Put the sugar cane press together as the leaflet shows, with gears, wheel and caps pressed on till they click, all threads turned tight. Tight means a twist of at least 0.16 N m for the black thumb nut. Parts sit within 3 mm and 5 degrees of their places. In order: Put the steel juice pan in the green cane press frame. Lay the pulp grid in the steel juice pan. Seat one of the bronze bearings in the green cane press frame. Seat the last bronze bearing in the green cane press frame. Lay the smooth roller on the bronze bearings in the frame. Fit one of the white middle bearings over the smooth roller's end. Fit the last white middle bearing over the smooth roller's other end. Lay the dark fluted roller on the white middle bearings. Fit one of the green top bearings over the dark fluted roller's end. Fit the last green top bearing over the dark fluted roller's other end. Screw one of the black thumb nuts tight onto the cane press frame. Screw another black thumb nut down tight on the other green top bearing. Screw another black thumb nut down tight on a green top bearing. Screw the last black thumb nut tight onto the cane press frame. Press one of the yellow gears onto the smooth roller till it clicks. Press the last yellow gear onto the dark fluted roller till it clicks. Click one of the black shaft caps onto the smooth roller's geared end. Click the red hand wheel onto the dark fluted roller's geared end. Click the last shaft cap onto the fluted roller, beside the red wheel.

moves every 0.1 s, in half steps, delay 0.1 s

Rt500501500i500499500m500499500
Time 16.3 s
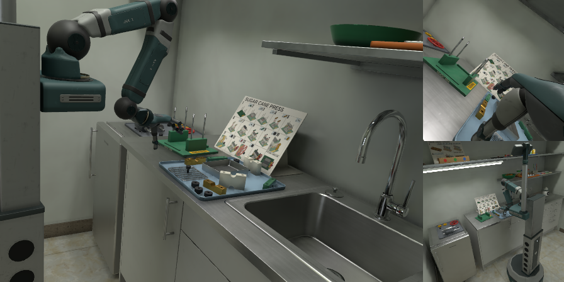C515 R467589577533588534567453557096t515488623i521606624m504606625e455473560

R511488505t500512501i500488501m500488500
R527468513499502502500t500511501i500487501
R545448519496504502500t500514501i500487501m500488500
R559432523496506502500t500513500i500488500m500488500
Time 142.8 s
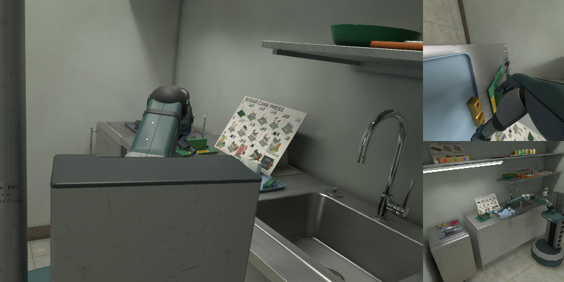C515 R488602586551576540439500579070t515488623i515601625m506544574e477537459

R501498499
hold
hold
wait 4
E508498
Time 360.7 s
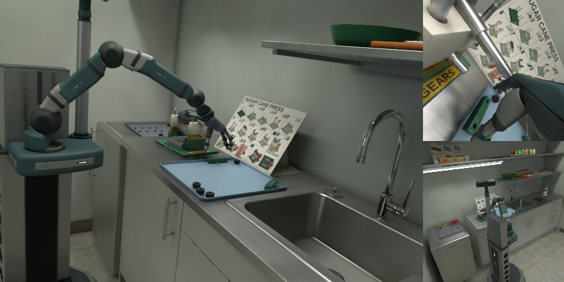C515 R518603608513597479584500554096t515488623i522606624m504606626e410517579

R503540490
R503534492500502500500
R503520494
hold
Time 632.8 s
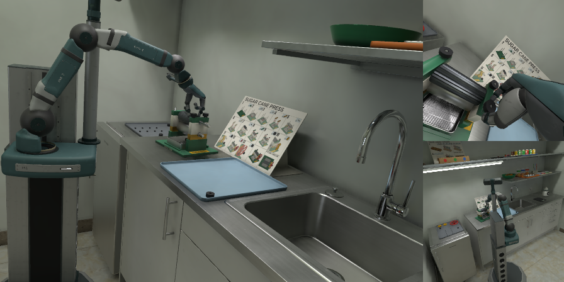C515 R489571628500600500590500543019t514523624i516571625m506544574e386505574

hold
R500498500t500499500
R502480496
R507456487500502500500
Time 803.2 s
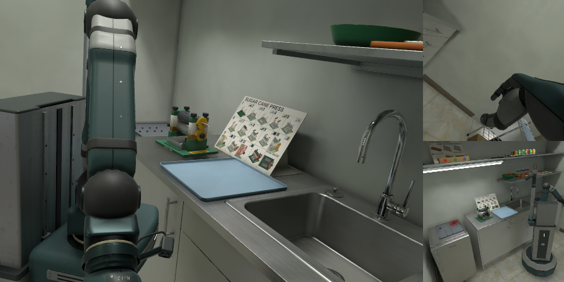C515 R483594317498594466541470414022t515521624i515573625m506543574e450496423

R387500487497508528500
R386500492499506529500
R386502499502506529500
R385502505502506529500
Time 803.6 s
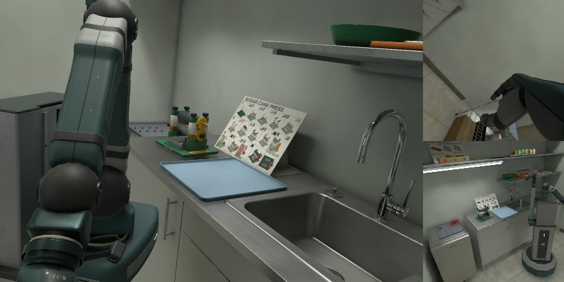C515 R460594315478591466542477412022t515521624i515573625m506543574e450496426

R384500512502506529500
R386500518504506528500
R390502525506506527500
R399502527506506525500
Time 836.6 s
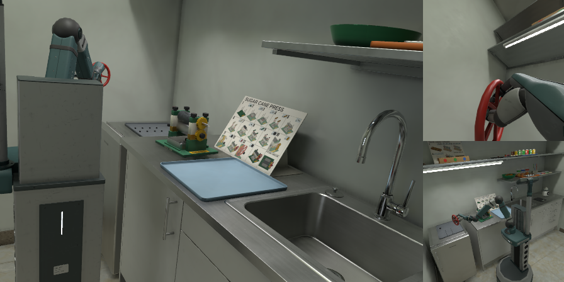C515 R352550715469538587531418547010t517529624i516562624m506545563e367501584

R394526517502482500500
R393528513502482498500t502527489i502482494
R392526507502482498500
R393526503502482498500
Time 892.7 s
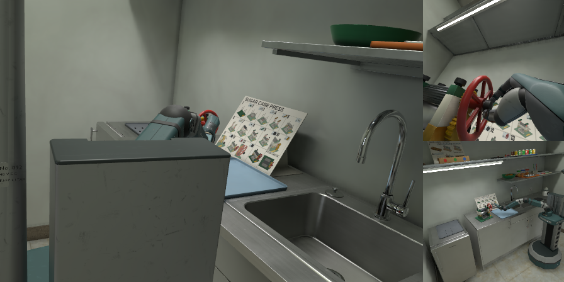C515 R508581617500533594539413531009t516530624i515563626m507545562e480552480

Rt503525491
R498500502500500500500
R493500505t506524491i493476489
R489502508
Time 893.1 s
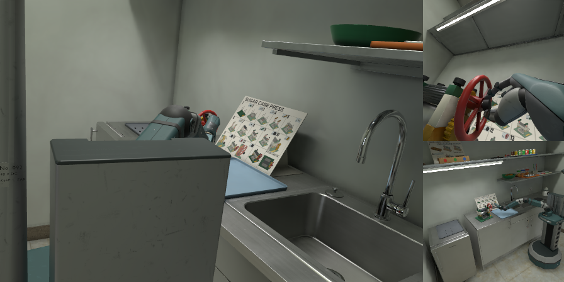C515 R508581617500533594539413531006t514531624i530559625m507545563e481552480

R489502510498498500500t509525491i494476489m500500499
R493502509t508521493i503483494
R491502510500498500500t507522493
R491502510t506525491i503480493
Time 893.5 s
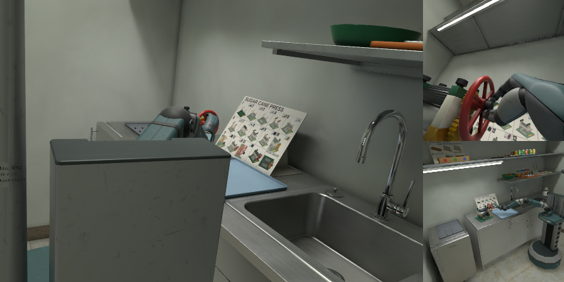C515 R507581618499534594539414531009t515530625i515562625m507545563e480553481

Rt505526490i504477491
Rt505525491
hold
hold
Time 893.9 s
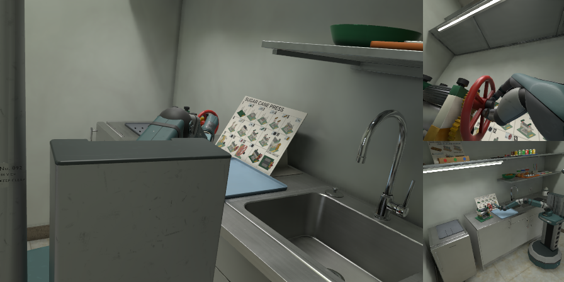C515 R506581618499534594539413531007t516531624i515562625m507545562e480554481

R498500502500500500500
R502500498
R505500493
R505500491
R505498491500500500500t503524491
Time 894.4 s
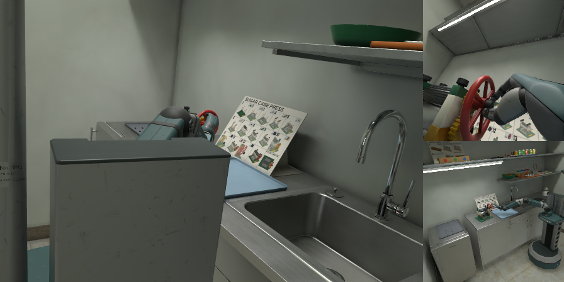C515 R507581618499534594539413531007t518532624i515563625m507545562e480553481

R507498493
hold
hold
R506498497
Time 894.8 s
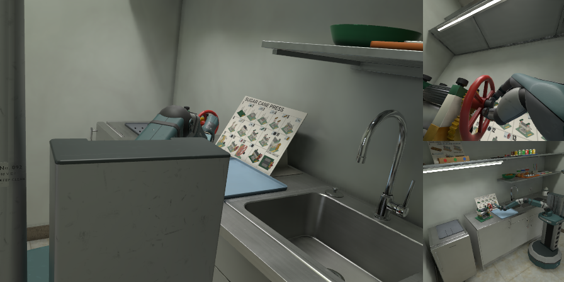C515 R507581617500534594539413531007t518532624i515563626m507545562e480552480

Rt501524491
R500498498
hold
hold
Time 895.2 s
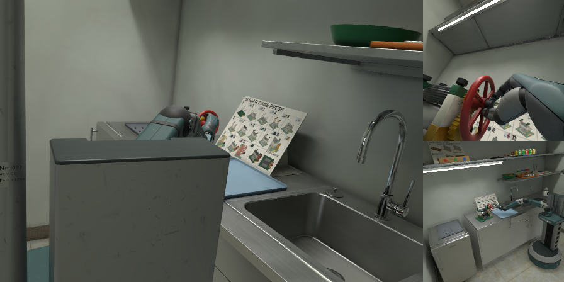C515 R507581617500534594539413531007t518532624i515563626m507545562e480552480

hold
R500500500
hold
Rt500523491i504475490
hold
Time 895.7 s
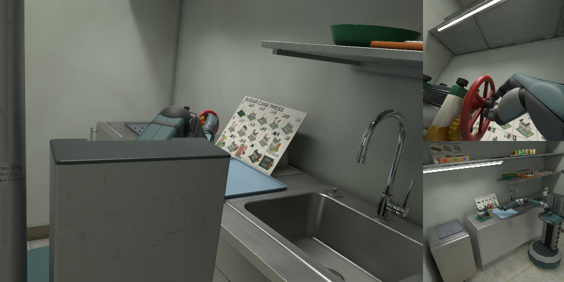C515 R507581617499534594539413531007t517532624i515563626m507545562e480552480

Rt500522492i504476491
Rt501511497i502488497
Rt501500500i500501500
Rt500498500i500502500
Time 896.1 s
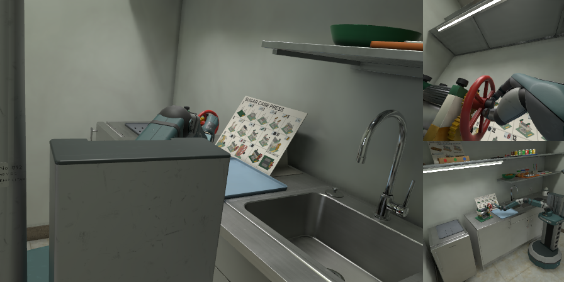C515 R507581617499534594539413531007t517532624i515563626m507545562e480552480

Rt500496500i500504500
Rt499490500i500509500m500499503
Rt499490500m500499504
Rt499494500i500505500m500500507
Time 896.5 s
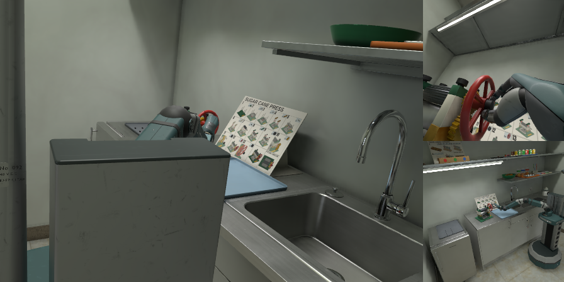C515 R507581617499534594539413531015t517527624i515568626m507545563e480552480

Rt499498500m500500506
Rm499500506
Rm499499505
R501494484
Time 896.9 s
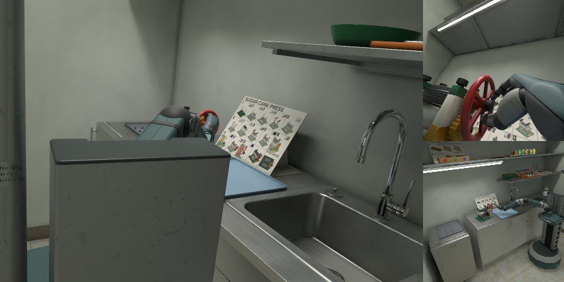C515 R507581617499534594539413531023t516521624i515573626m507544570e480552480

R504484461500502500500m500500502
R502472439
R494466426500502500500
R487460423
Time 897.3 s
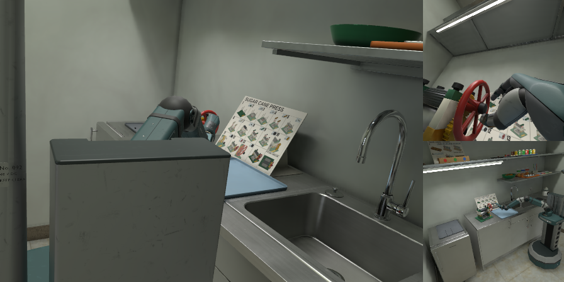C515 R507578610500533594539413531023t515521624i515573626m506543574e480543476

R483458424
R485462434
R486466443
R489474457
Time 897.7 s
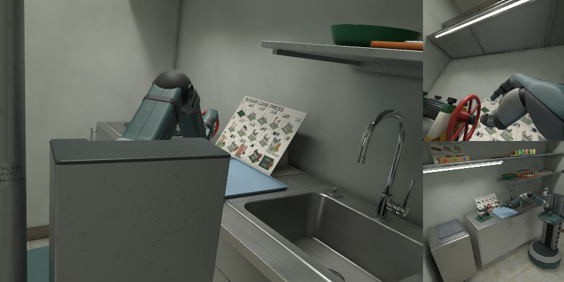C515 R504570594501533594540413530023t515521624i515573626m506544574e478527466

R490480467
R495490481
R499496492
hold
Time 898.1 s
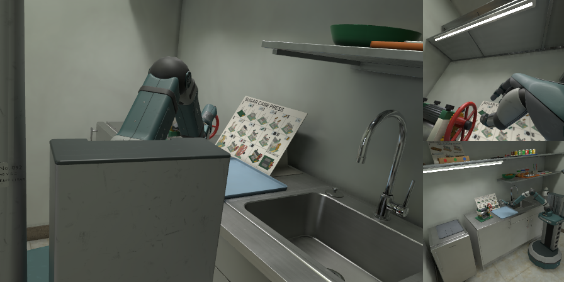C515 R503565586501533594540413530023t515521624i515573626m506544574e476520460

hold
hold
hold
hold
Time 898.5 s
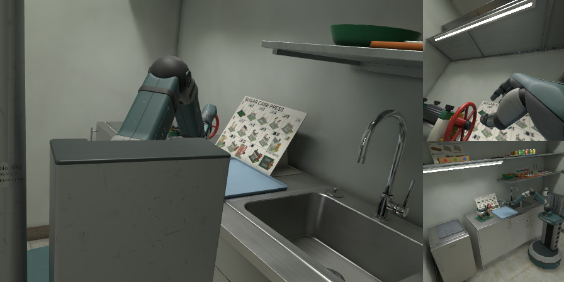C515 R503565586501534594540413530023t515521624i515573626m506544574e476520460

hold
hold
hold
hold
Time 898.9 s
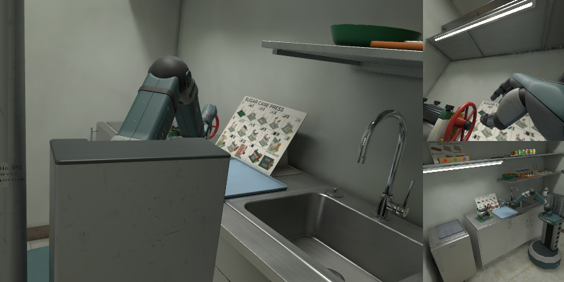C515 R503565586501534594540413530023t515521624i515573626m506544574e476520460

done
